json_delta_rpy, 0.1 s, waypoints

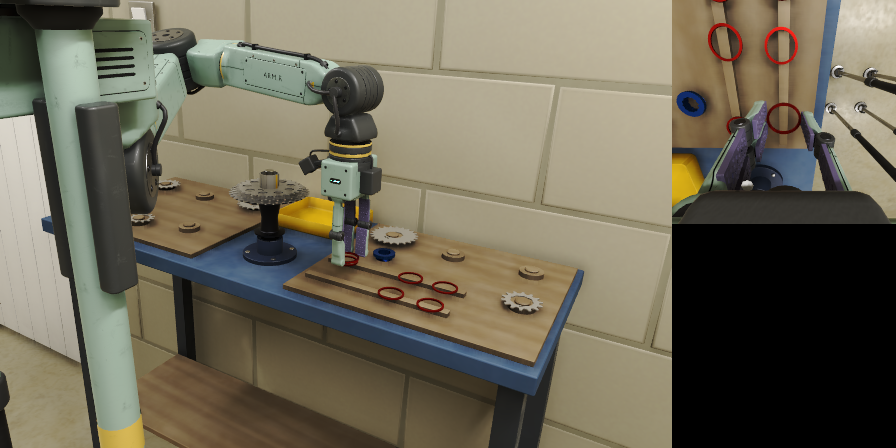R 516 -179 76, 0 0 -100, -100 -1 0, 40. Base. Camera -208 -580 424, 81 47 -35, 51 -86 3

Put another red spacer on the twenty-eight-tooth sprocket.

{"arm": {"position": {"x": 18.9, "y": 46.3, "z": 50.0}, "rotation": {"roll": 0.3, "pitch": 0.3, "yaw": 0.2}, "grip": 0.30}, "base": {"forward": 0.4, "left": 0.2, "turn_left": 0.0}}
